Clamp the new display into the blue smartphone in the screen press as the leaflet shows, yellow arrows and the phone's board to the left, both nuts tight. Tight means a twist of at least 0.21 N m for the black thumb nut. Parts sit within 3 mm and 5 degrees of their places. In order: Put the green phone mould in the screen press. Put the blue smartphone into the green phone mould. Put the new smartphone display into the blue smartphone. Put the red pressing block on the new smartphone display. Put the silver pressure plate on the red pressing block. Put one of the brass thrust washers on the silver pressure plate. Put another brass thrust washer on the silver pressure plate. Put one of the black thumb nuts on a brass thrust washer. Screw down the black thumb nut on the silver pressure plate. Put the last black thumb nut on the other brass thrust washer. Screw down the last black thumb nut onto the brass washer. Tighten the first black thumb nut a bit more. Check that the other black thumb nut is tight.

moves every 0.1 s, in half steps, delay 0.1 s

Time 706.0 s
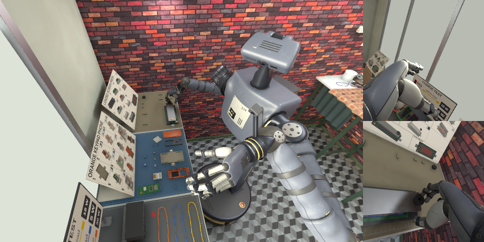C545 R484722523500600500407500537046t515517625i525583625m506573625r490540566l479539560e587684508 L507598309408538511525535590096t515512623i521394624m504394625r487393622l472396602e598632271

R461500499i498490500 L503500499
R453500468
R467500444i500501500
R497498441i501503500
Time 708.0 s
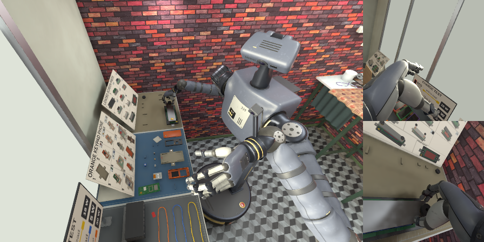C545 R478722516500600500407500538043t515517625i523574625m507576625r490540566l479539560e580686508 L507598309408538511525535590096t515512623i521394624m504394625r487393622l472396602e599631271

R509500522
R504502538
R509502540m498496500
R517502539m498494500 L500498504
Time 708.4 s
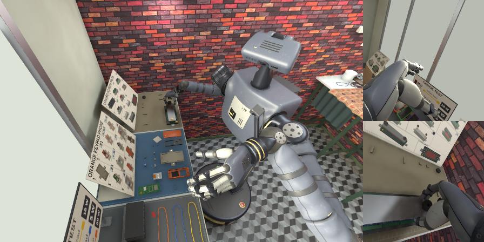C545 R481722516500600500407500537046t515517625i523576625m508580626r490540566l479539560e583685508 L507598308408538511525535590096t515512623i521394624m504394625r487393622l472396602e599631271

R522500533m498493499
R525500530m499494499
R524502525i499493500m500499500
R493502514i499491500m501502500
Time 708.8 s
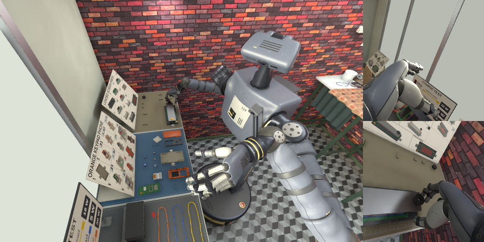C545 R484722523500600500407500537046t515517625i524582625m506574625r490540566l479539560e587683509 L507598309408538511525535590096t515512623i521394624m504394625r487393622l472396602e598632271

R461500499i499491500 L503498499
R453500468i500495500
R467500444i500501500
R499500442
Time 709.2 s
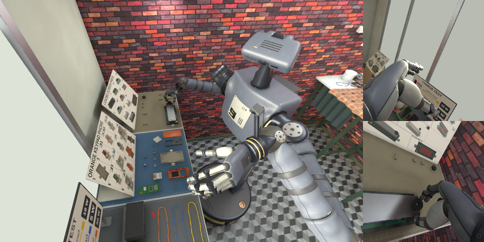C545 R479722522500600500407500538042t515517625i523572625m507576625r490540566l479539560e581684510 L507598309408538511525535590096t515512623i521394624m504394625r487393622l472396602e599631271

R528498456i500503500
R525498490
R507500521
R502502537m499498500
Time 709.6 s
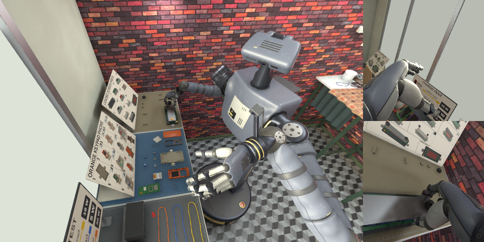C545 R481722513500600500407500538044t515517625i523575625m507578626r490540566l479539560e583686506 L507598308408538511525535590096t515512623i521394624m504394625r487393622l472396602e599631271

R509502540m498496500
R519502538m498494499 L502500505
R522500533m498493499
R525500530
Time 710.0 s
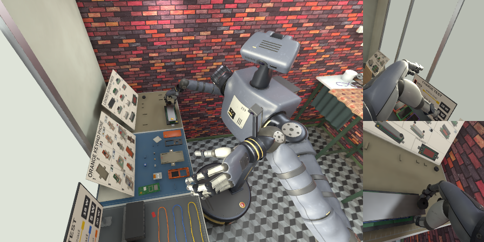C545 R482722520500600500407500537046t515517625i524579626m507578626r490540566l479539560e585684508 L507598309408538511525535590096t515512623i521394624m504394625r487393622l472396602e599631271

R524502525i499493500m500499500
R493502514i499491499m501502500
R462500501i499491499e462504519 L503498499
R460500483
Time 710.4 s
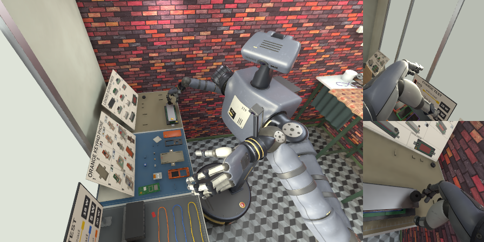C545 R484722525500600500407500538043t515517625i524577626m506574625r490540566l479539560e586682509 L507598309408538511525535590096t515512623i521394624m504394625r487393622l472396602e598632271

R475500473i500501500
R490498480
Ri501503501
hold
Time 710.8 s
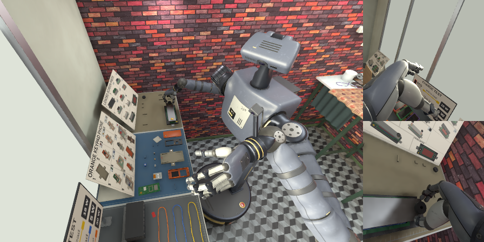C545 R478722521500600500407500538043t515517625i523574625m507576625r490540566l479539560e581684511 L507598309408538511525535590096t515512623i521394624m504394625r487393622l472396602e599632271

Ri500501500 L499500502
R499500502
R500490500
R500476500
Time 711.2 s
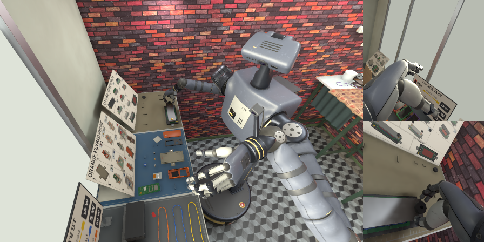C545 R478722521500600500407500538043t515517625i524576625m507576625r490540566l479539560e581684511 L507598309408538511525535590096t515512623i521394624m504394625r487393622l472396602e598632271

R497456501501502503500
R494444504502504505500
R480454510509508513500
R464470518516514521500
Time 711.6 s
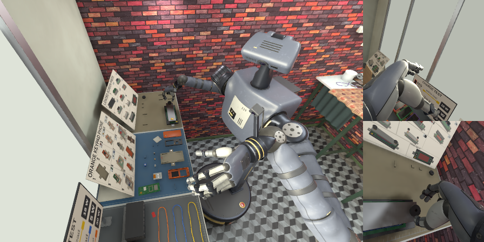C545 R477712522497600502408496540044t515517625i524576625m507576625r490540566l479539560e579684512 L507598309408538511525535590096t515512623i521394624m504394625r487393622l472396602e598632271

R454482522517518524500
R448486526516520526500
R437490534512524526500
R427494540507526523500
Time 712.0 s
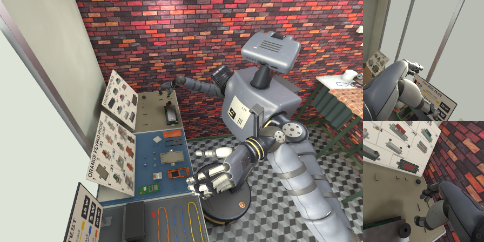C545 R467708527482597514416477549044t515517625i524576625m507576625r490540566l479539560e575689508 L507598309408538511525535590096t515512623i521394624m504394625r487393622l472396602e598632271

R416500546500530518500
R409506550496532513500e398518482
R409516550494532513500e395508483
R412522549493530510500
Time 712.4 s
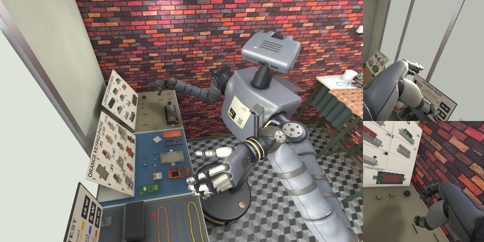C545 R449708537472594520433466566044t515517625i524576625m507576625r490540566l479539560e556695502 L507598309408538511525535590096t515512623i521394624m504394625r487393622l472396602e599632271

R425524541495526511500
R440522533497522512500
R456518523497516510500
R470512517499510506500
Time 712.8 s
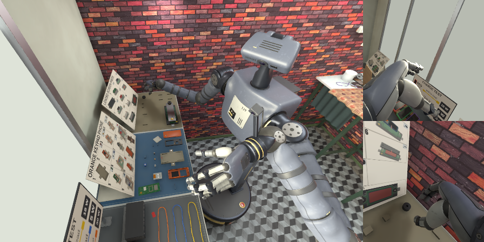C545 R432713546469593522450465579044t515517625i524576625m507576625r490540566l479539560e536695497 L507598309408538511525535590096t515512623i521394624m504394625r487393622l472396602e599632271

R487506509501506503500
hold
hold
hold
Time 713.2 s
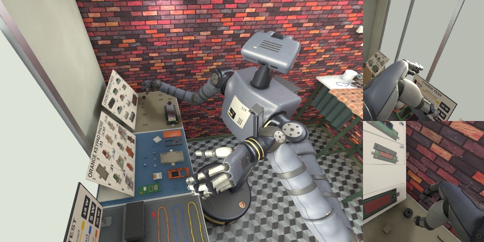C545 R428714548468592523455464582044t515517625i524576625m507576625r490540566l479539560e531694495 L507598309408538511525535590096t515512623i521394624m504394625r487393622l472396602e599632271

hold
hold
R496506503495500496500
R490512506492500489500
R487514509491500487500
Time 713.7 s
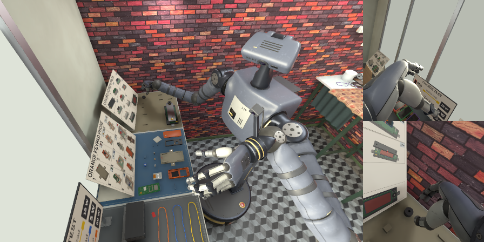C545 R427716548470593521454467582044t515517625i524576625m507576625r490540566l479539560e531694496 L507598309408538511525535590096t515512623i521394624m504394625r487393622l472396602e599632271

R486518511488500483500
R483522512485500480500
R480524513484500477500
R480524515484500477500
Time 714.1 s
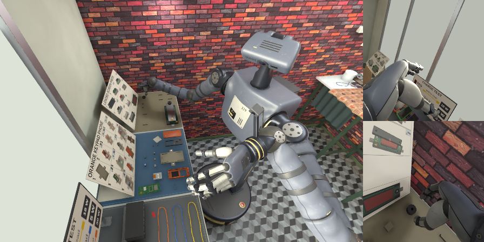C545 R424720551483598512451481585044t515517625i524576625m507576625r490540566l479539560e522689498 L507598309408538511525535590096t515512623i521394624m504394625r487393622l472396602e599632271

R480524513484500479500
R486528511486500482500
R489536508490500489500
R494538504496500494500
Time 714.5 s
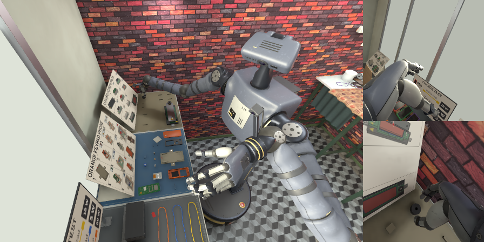C545 R421728553499600500449500586044t515517625i524576625m507576625r490540566l479539560e508678499 L507598309408538511525535590096t515512623i521394624m504394625r487393622l472396602e599632271

R499532502
R502524501
R501516498
hold
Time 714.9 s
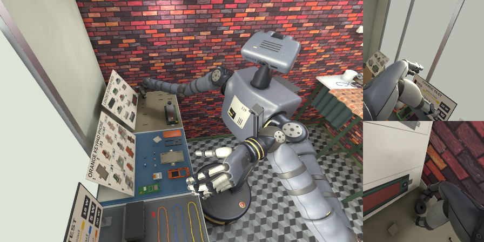C545 R421734553500600500449500586044t515517625i524576625m507576625r490540566l479539560e507677498 L507598309408538511525535590096t515512623i521394624m504394625r487393622l472396602e599632271

hold
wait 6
Rt500506500i500495500m500495500
hold
Rt500506500i500495500m500495500
